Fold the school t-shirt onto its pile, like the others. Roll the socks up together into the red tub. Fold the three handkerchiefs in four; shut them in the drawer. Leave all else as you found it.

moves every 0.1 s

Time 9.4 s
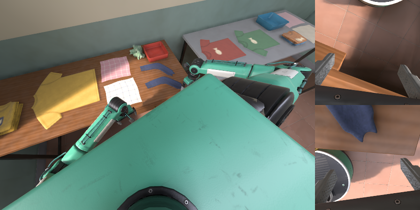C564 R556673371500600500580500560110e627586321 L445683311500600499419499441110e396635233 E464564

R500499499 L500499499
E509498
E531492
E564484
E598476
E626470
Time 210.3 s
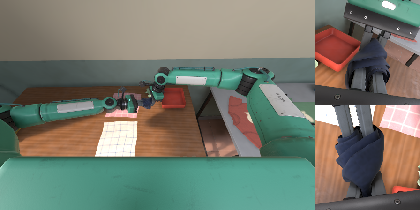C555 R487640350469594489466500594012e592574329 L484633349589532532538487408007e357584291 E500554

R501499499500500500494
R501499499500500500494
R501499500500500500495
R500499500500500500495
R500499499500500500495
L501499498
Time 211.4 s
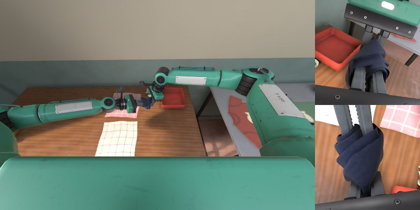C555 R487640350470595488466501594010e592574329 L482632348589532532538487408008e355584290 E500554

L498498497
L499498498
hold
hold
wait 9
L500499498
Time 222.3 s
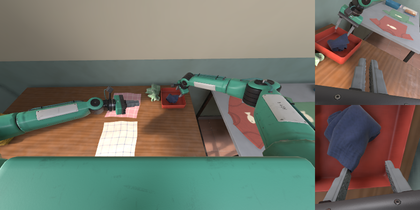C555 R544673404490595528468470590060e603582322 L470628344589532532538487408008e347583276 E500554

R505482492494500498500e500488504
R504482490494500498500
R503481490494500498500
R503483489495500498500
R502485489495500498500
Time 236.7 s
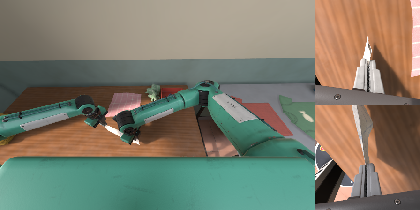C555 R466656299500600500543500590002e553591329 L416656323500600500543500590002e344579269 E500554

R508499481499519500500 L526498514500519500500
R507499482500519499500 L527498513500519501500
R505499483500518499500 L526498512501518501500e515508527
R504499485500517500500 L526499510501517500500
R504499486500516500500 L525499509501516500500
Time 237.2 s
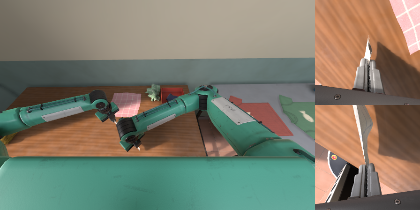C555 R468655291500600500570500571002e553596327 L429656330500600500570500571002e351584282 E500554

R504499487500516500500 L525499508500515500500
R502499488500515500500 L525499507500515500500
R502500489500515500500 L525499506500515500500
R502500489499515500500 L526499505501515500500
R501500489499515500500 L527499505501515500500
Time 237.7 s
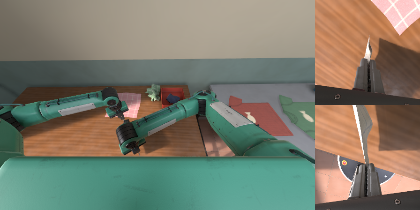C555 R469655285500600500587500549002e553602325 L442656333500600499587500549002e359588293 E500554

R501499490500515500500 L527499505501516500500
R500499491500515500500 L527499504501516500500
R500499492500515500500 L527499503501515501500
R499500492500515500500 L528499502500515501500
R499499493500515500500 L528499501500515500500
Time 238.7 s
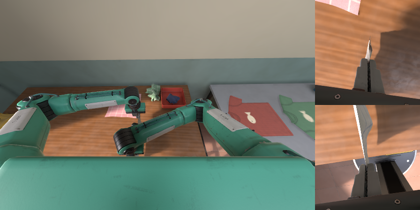C555 R468656280500600500600500503002e551610320 L466656336500600500600500503002e378592310 E500554

R500499498500502500500 L504499500
hold
hold
hold
L501499500
R502500498 L502499500
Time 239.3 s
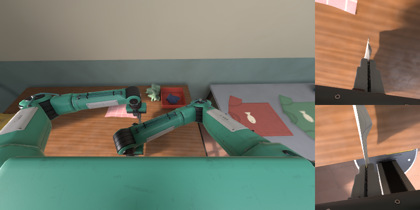C555 R468656280500600500600500501002e551611319 L467656335500600499600500501002e379592311 E500554

R503501498 L503500500
R507503499500499501500 L506503500
R511505499 L510505500501500501500
R515507499499500502500 L515507500501500502500
R519510498499500503500 L519509500501499503500
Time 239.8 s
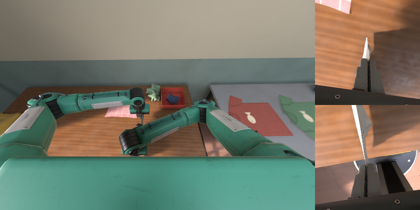C555 R473658280498600500600502501002e556612319 L472658336498600500600502501002e383594313 E500554

R522511498500499504500 L521511500500499504500
R523511499500499505500 L522511500500500504500
R523510499499499506500 L523510500501500505500
R523510498499500507500e540500495 L522510500501499507500e533504514
R523511498500500507500 L522511500501499508500
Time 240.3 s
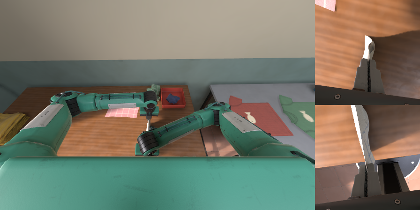C555 R484664280488599500599512500002e573614317 L483664336488599499599512501002e397598319 E500554

R522512499500499508500 L521511500501500507500
R521513499500499508500 L520513499500500507500
R519514499500499508500 L519514500500499508500
R518516498500499508500 L519516500501499508500
R518517498500500508500 L518516500501500508500
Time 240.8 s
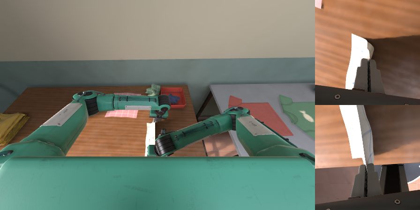C555 R494671280475597500597525501002e593614310 L493672336475597499597525501002e415601323 E500554

R519516499500500508500 L518516500500500508500
R519516499499499508500e539494482 L517515500500500508500
R519515499499499508500e537492482 L518514500501500507500
R519515499500499508500e535492480 L518514500501500507500
R519514499500500508500e534492479 L519513499501500507500
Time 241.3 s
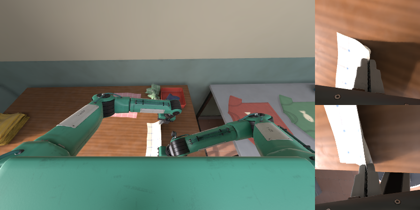C555 R503680281462592500592538501002e612613300 L503680336461592499592539501002e433605323 E500554

R520514499500500508500 L519513499501500507500
R520513499500499507500 L519513500501500507500
R519513499500499507500 L519512500500500507500
R517511499500500506500 L517510500500501506500
R514509499500500505500 L514508500500501505500
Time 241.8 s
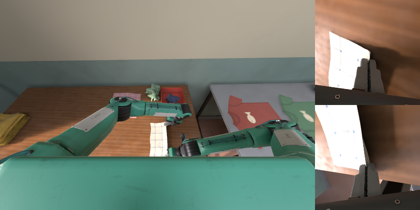C555 R513686281451587499587549501002e626608289 L512686336450587499587550501002e452608320 E500554

R510507499500500504500 L510506500501500503500
R506504499 L506504500501500502500
R503502499500500501500 L502502500
L501500499
hold
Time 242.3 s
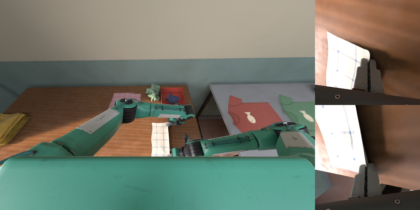C555 R516688281448585500585552501002e630607286 L515688336448585499585552501002e459608318 E500554

hold
hold
R497498499500499500510 L497498500500500500510
R495497499500499500523 L495497500500500500523
R494495499 L493495499
R495495499500500500504 L494495498500500500504
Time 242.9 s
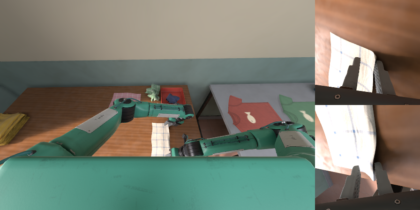C555 R514687281448585499585552501029e629607287 L513687336448585499585552501028e457608319 E500554

R501495499e502495502 L502495499
R508496499e507490500 L509496499
R512496500500500498500e507490500 L512495499500500497500
R512496499500500495500e504492502 L511494499500500494500
R508493499501500491500e498495508 L507492500500500491500
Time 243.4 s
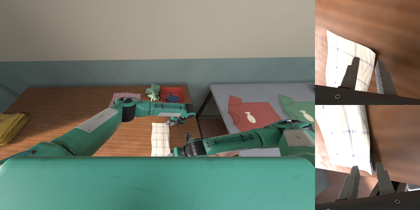C555 R519685281452588499588548501029e631604287 L518685336452588499588548501028e457607319 E500554

R505490499501500489500 L505490500501500489500
R504487499500500488500 L504487499501500488500
R504484499500500488500 L505484499500500489500
R504483499500500489500 L504483499500500490500
R503483499500500491500 L503483499500500491500
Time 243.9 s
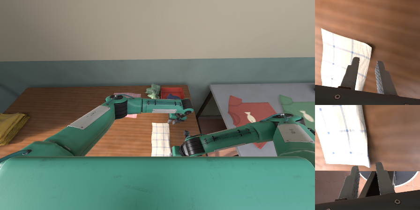C555 R522677281470595499595530501029e627602293 L521678336470595500595530501028e448606322 E500554

R501487498500500493500 L501487499500500493500
R500492499 L500491499500500496500
R499496499500500498500
hold
hold
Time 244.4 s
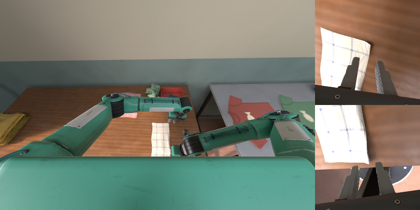C555 R522674281475597499597525501029e624602297 L521675336475597500597525501028e444605323 E500554

hold
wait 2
R498500499 L498499500
L497499500
R498500499
hold
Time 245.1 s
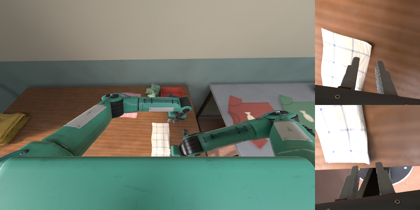C555 R521675281475597499597525501029e624602297 L521675337475597500597525501028e444605323 E500554

hold
hold
R499498502500499500500 L495498501500498499500
R499497504501496499500 L490497503501496499500
R499495509502493498500e495488513 L482495507502492498500e482496503
R499493514502489497500 L476493511502489498500
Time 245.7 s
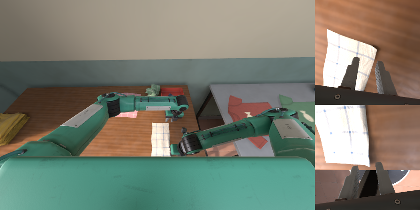C555 R521674284477597499597523509029e623601299 L516674339477597500597523510028e439605324 E500554

R499492520502486497500 L469492515502485497500
R498492523503484497500 L465492515503483497500
R498492525503484497500 L464492516503483496500
R498492526503484496500 L464492516503483496500
R497493527503484496500e488478520 L464493516503482497500
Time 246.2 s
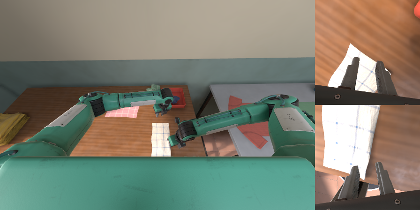C555 R521670297483599498591517537029e619591309 L498670347483599498591516539028e421604323 E500554

R497494528503483496500e487479519 L465494516503482497500
R497495530503483497500e487479517 L465496516503483497500
R497496531503484497500 L465496515503483497500
R496497532503484497500 L465497515503483497500
R495498532503483497500 L466498514503483497500
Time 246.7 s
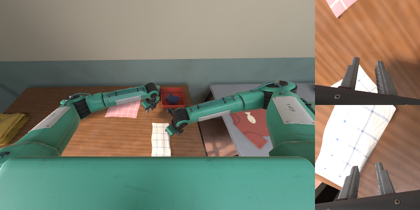C555 R520668313489599499577509563029e613581317 L481668356489599499575508566028e404603319 E500554

R493499534503483497500 L467499514502483497500
R491500535502483497500 L467500513501483498500
R488500536501483498500e477488515 L467500514501483498500
R485500537501482498500e475490515 L467500513501484498500
R481500540501482498500e472493515 L467500513501484498500
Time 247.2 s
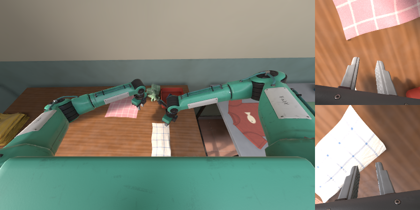C555 R514669332494600498553505584029e603574324 L463669363494600499552504586028e391603313 E500554

R479501540501483498500e469497514 L467502512501484498500
R477501542502483498500e467498513 L468502513501483498500
R475502543502482498500e464501512 L468502512501483498500
R473503545501482498500e460503511 L469502512501483498500
R473503545501483498500e458506509 L469503511501484498500
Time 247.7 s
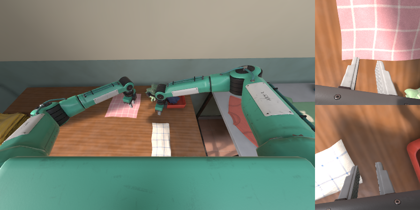C555 R501670356498600498525502597029e584574331 L447670370498600499523501597028e382602307 E500554

R474503542502484499500e459507507 L473504510501486498500
R477504536502486499500 L477504508501488499500
R484503526501490499500 L484502506501491499500
R491501515501494499500 L490500504501494500500
R497500506 L497500501500497500500
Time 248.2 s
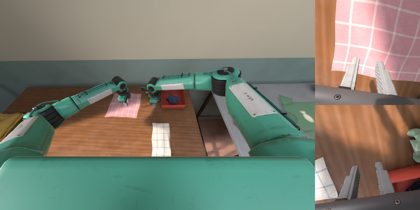C555 R492672370501600499506501600029e569577333 L437672374500600500506500600028e378602304 E500554

hold
hold
R501499499
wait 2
R502499499
R503499499 L502498498
hold
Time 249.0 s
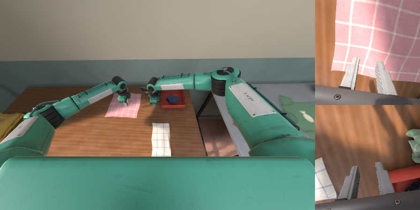C555 R492672371500600500506500600029e568577333 L438672374500600500506500600028e378602304 E500554

L502498499
hold
hold
B501503500
L501499499 B505512501
B511526501
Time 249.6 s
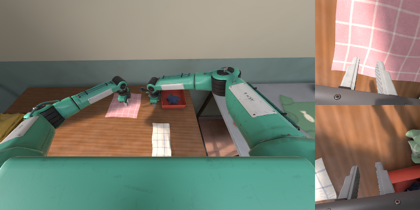C555 R492672371500600500506500600029e567577334 L437671374500600500506500600028e377602304 E500554

B516540502
B520550503
B522555503
R499498499500500500500 B521554503
B519548503
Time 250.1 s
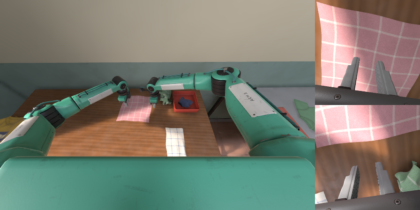C555 R493672370501600500506500600029e569577332 L438672374500600500506500600028e379602303 E500554

B515538503
B511526501
hold
hold
hold
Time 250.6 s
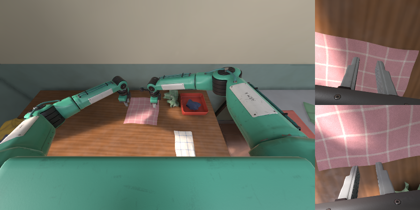C555 R494672370500600500506500600029e570577332 L439672373500600500506500600028e379602303 E500554

hold
hold
hold
hold
hold
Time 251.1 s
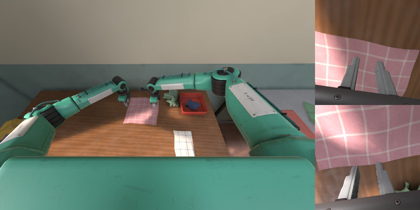C555 R493672371500600500506500600029e569577333 L438672374500600500506500600028e379602304 E500554

hold
hold
hold
R501502499 L500501499
R502505498 L501504499
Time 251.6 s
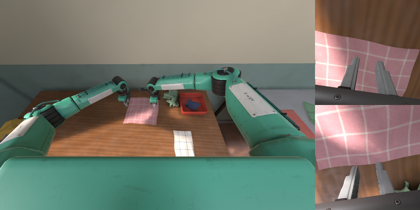C555 R493672371500600500506500600029e568577333 L438672374500600500506500600028e378602304 E500554

R504510498 L502510499
R506514498 L503515498
R506518498 L502519498
R505521498 L502521499
R503522498 L501522499
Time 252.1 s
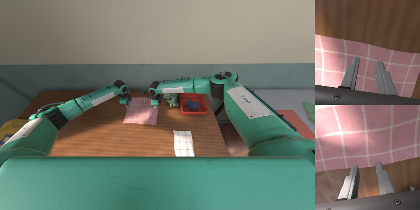C555 R494680370500600500506500600029e568582332 L438681374500600500506500600028e380606303 E500554

R502523498500501500500 L501522499
R502521498e492514496 L501519499
R502518499e492510497 L501515499
R501511500 L501511499
R500506499 L501507499
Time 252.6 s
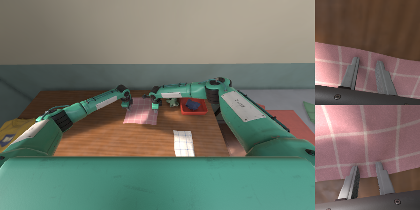C555 R495691370500600499507501600029e565588330 L438690374500600500506500600028e384610303 E500554

R501502499 L501502499
hold
hold
R501501499500500500495 L501501499500501500496
hold
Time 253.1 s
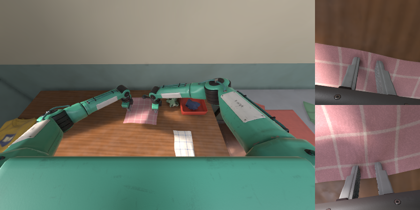C555 R495691370500600500507500600024e565589330 L438691374500600500507500600024e384610303 E500554

R501501498
hold
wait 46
R501501498500500500494 L500501499500500500493
hold
hold
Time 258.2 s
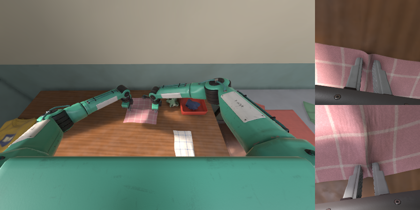C555 R495691370500600500507500600018e565588330 L438691374500600500507500600018e384610303 E500554

R501501499
R501501499500500500494 L501501499500500500494
hold
R501501499500500500496 L500501499500500500496
hold
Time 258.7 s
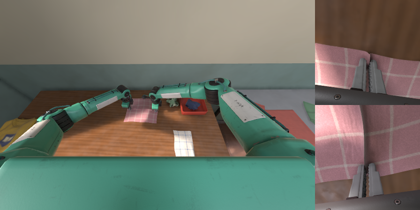C555 R495691370500600500507500600006e565589330 L439691374500600500507500600006e384610303 E500554

R501501499500500501495 L500501499500500500495
hold
R501501499500500500500
hold
hold
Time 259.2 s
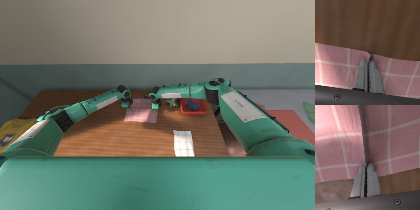C555 R495691370500600500507500600002e565589330 L438691374500600500507500600002e384610303 E500554

R501498499 L500499498
R502494498 L500495498
R502488499 L500488499
R501481498 L500480499
R501473499 L500473499
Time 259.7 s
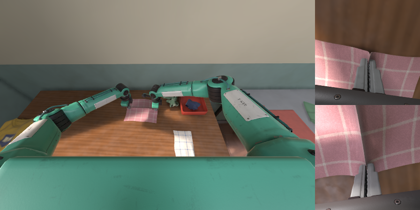C555 R495685370500600500507500600002e567586331 L438685374500600500507500600002e382608303 E500554

R501469499 L501469499
R501466499e507481504 L500466499
R501465498e507479504 L500465498
R502461497e509476504 L501461497
R502461494e507477504 L501460495
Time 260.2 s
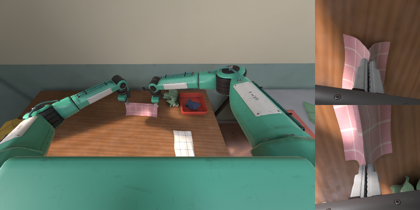C555 R495667369500600500507500600002e572575333 L438667373500600500507500600002e378602303 E500554

R501465493 L501465493
R501473492 L500473493
R500483489500501500500 L500483492500501500500
R500491485500504500500 L500490492500504500500
R498494478500507500500 L499494493500507500500
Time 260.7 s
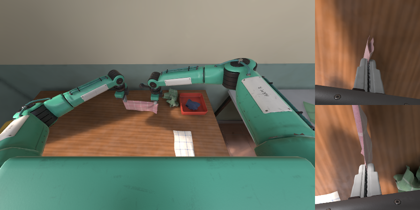C555 R495657364500600500511500599002e576568334 L438657370500600500511500599002e374598303 E500554

R496495472500510500500 L498495493500510500500
R494495466500513500500e501498500 L499495492500513500500
R493496462499516500500e498496501 L500495492500516501500
R491496458499518500500 L501496492500518501500e497494501
R490498456499519500500 L502497492500519500500e497494501
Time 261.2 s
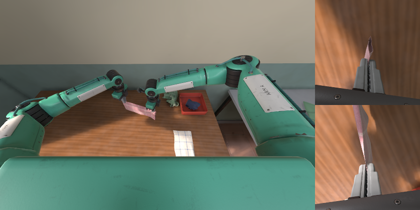C555 R490655345500600500537500593002e577566334 L438655366500600500537500593002e371596302 E500554

R489497456500520500500 L504497491500520500500
R488498455500520500500 L506498490500520500500
R488498457499519500500 L507497489501519500500
R488499459499518500500 L508498489501518500500
R489499462499517500500 L509498488500517501500
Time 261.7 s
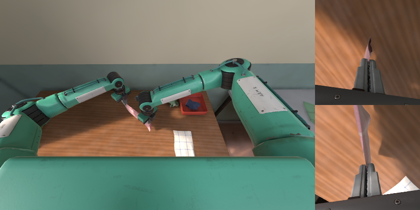C555 R483655324499600500566500575002e572568334 L441655361501600500566500575002e370594301 E500554

R490499464500516499500 L511499488500516501500
R491500465500516499500 L512499487500515500500
R490500465500515500500e484508500 L512499486500515500500
R490500466499515500500e482509499 L512499485501515500500
R489500467499515500500e482509499 L513499485501515500500
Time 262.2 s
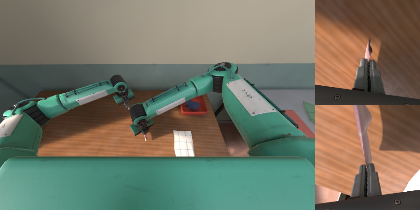C555 R477655307500600500584500554002e563573334 L447655354500600500584500554002e370594302 E500554

R489500467499515500500 L514500484500515501500
R488500467500515500500 L514500483500515501500
R488500468499515500500 L515499482501515500500
R487500468499515500500 L515500481501514500500
R486501469499515500500 L515500480500514500500
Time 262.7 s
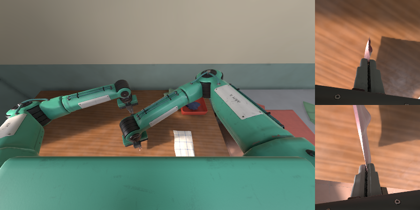C555 R470655291500600500596500530002e552579333 L454655345500600500596500529002e371595303 E500554

R487501470500515500500 L515501480500515500500
R487502471500515500500 L515501479501515500500
R487502472499514500500 L515501479501514500500
R489502476499512500500 L513500481501512500500
R491501481499510500500 L511501485500510500500
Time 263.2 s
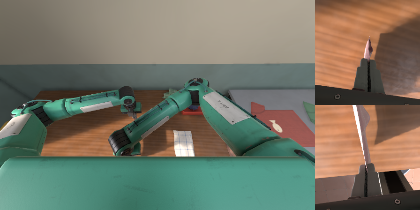C555 R464656279500600501600500506002e541587329 L461656335500600500600500505002e373596304 E500554

R494501486499507500500e490505496 L509500490500507500500
R496500491499504500500 L506500494
R499500495 L503499497501501500500
hold
R501500498500500500500
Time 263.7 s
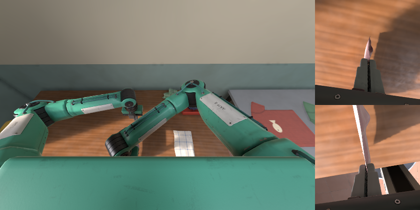C555 R462656276500600500600500500002e538589328 L462656332500600499600500500002e374597304 E500554

L501499501
hold
hold
hold
R502500498 L503500501
R505502498499500501500 L506501501
